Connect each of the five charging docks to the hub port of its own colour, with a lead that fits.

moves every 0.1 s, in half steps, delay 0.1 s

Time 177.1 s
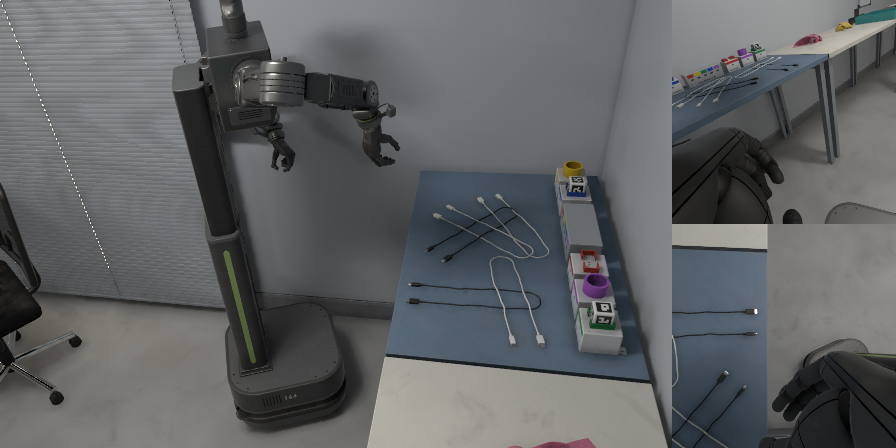C535 R522700601565563542450577461023t513522605i518557605m503557605r490557602l477559592e463623542 L425771710476589461420505560014t514480591i514442591m505464562r492466556l482467550e357695735

R485518555546514515500e496558482 L474512505
R487514554546514515500e495558483
R488510553546514515500e493560484
R490506552547516512500
R492504552547518512500
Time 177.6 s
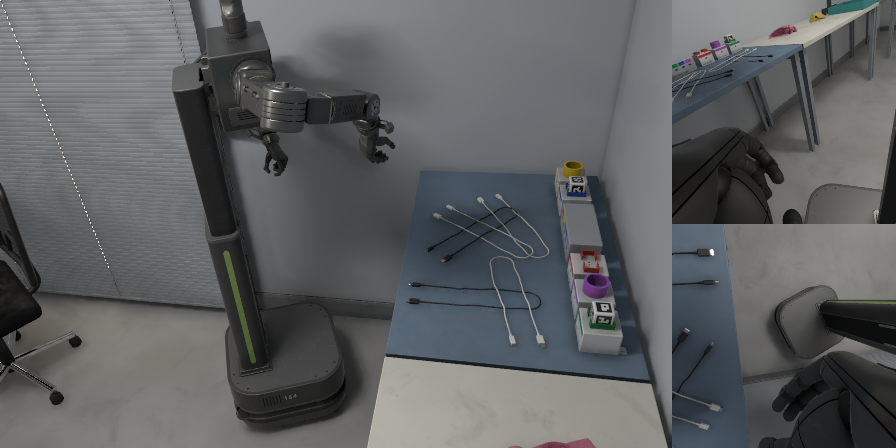C535 R519704612564554554440579492023t513522605i518557605m503557605r490557602l477559592e462635538 L419774711471590467425500567014t514480591i514442591m505464562r492466556l482467550e356694737

R495500548547520512500
R498498545545520513500
R501494541545520513500
R502494540543520514500
R505492537543522514500
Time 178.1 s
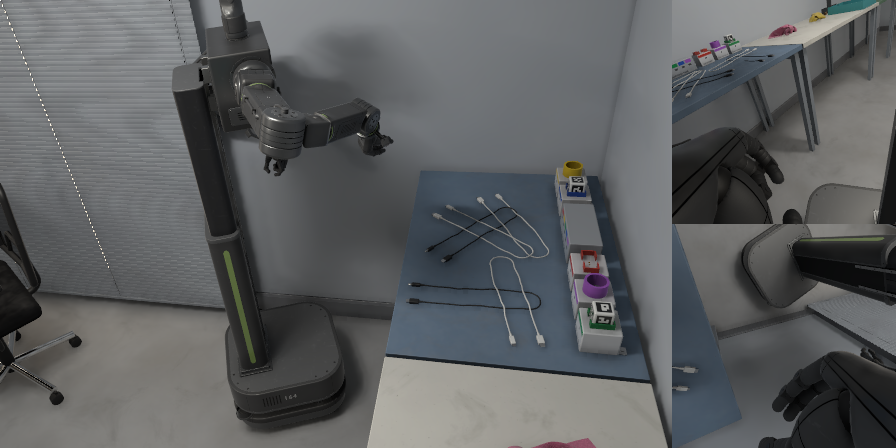C535 R518704621568542560434571524023t513522605i518557605m503557605r490557602l477559592e459647536 L419774711471590468425500567014t514480591i514442591m505464562r492466556l482467550e356694737

R506492534543522514500
R508490529543524514500
R509490526543526514500
R511488521541526515500
R513488519541526513500
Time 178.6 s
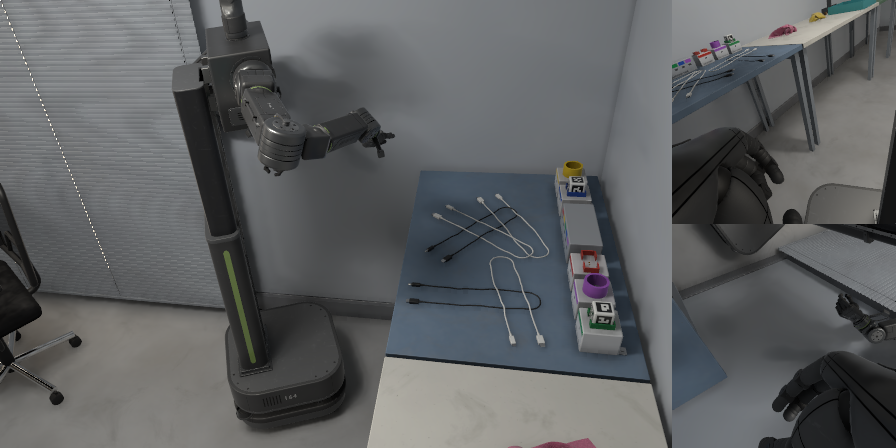C535 R520702627574531560434553553023t513522605i518557605m503557605r490557602l477559592e458653536 L419774711471590467425500567014t514480591i514442591m505464562r492466556l482467550e356694737

R515490515539528514500
R518492512540528515500
R518492507538530516500
R519494505538530516500
R520496500538530516500
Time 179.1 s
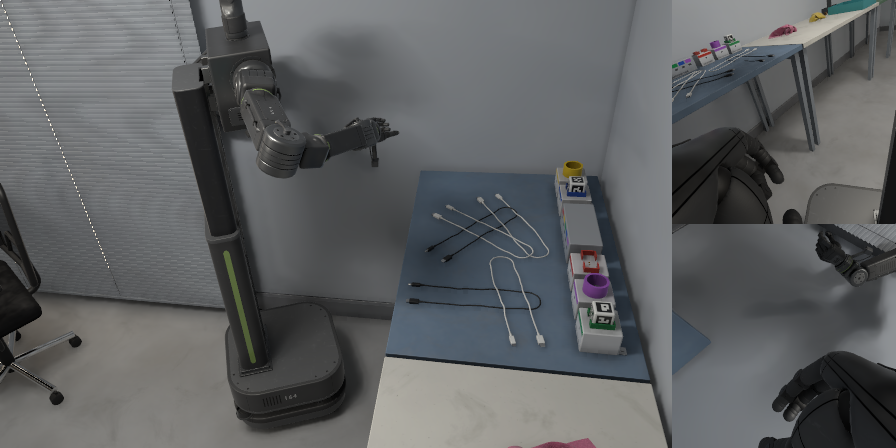C535 R523700630582523553442528577023t513522605i518557605m503557605r490557602l477559592e457658536 L419774711471590467425500567014t514480591i514442591m505464562r492466556l482467550e356694737

R521498497536530517500
R521500493537530519500
R522502490535532520500
R520508487535532520500
R520510485533532520500
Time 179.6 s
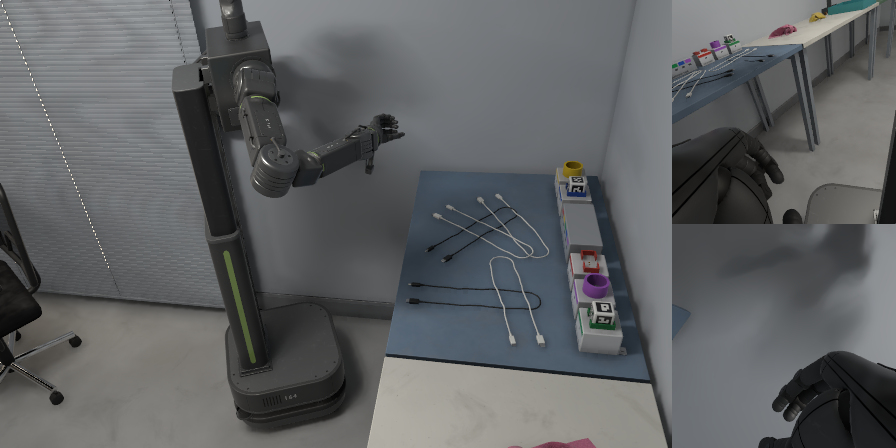C535 R528699629589522541458501591023t513522605i518557605m503557605r490557602l477559592e451671537 L419774711471590467425500567014t514480591i514442591m505464562r492466556l482467550e356694737

R519514483533532520500
R518516481531534521500
R517520479531534521500
R515524478532534523500
R512528477530532524500
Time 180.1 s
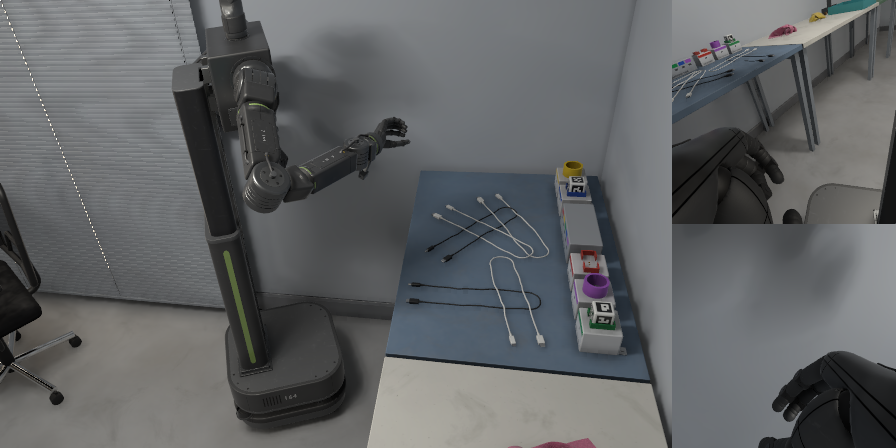C535 R532702625593528525481476595023t513522605i518557605m503557605r490557602l477559592e444683540 L419774711471590467425500567014t514480591i514442591m505464562r492466556l482467550e356694737

R511530475531532526500
R508534474529532527500
R506538473527532527500
R504542474527532527500
R502546475528532529500
